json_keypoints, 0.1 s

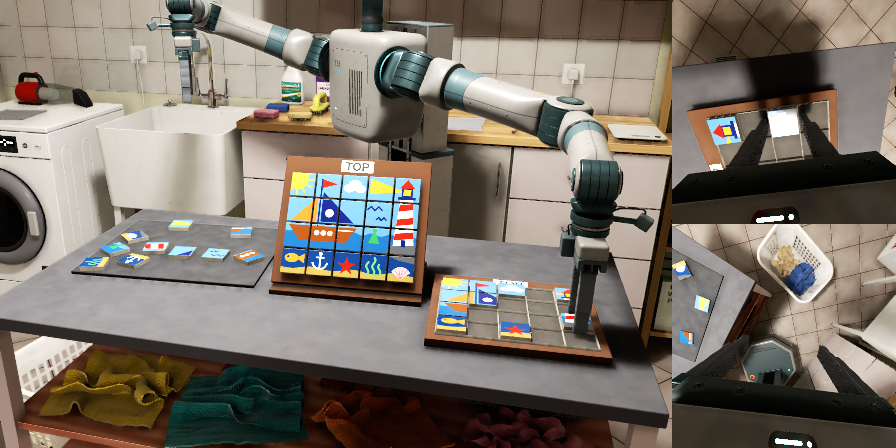R 508 -278 301, 0 0 -100, -36 -93 0, 128. L 202 920 39, -1 1 -100, 68 74 0, 60. Base. Camera 1128 1608 610, -48 -81 -35, -86 51 0
{"right": {"points": [508.9, -277.8, 420.8, 535.2, -208.9, 300.6, 481.6, -346.9, 301.0]}, "left": {"points": [202.4, 919.1, 159.0, 228.7, 949.2, 39.0, 174.4, 890.2, 39.1]}, "base": [0.0, 0.0, 0.000]}

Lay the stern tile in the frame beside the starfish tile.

{"right": {"points": [508.9, -278.1, 420.8, 535.1, -209.1, 300.7, 481.6, -347.1, 301.0]}, "left": {"points": [203.6, 917.1, 172.4, 230.0, 947.2, 52.4, 175.7, 888.2, 52.5]}, "base": [0.0, -0.1, 0.000]}
